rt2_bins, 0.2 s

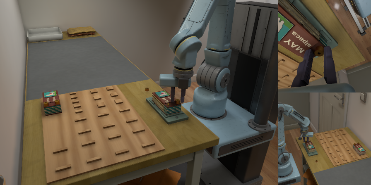R 298 124 848, 1 1 -100, -89 46 -1, 23. Camera 714 749 1247, -34 -83 -45, -92 38 -1

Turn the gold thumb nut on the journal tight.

0 127 125 128 127 129 203 175
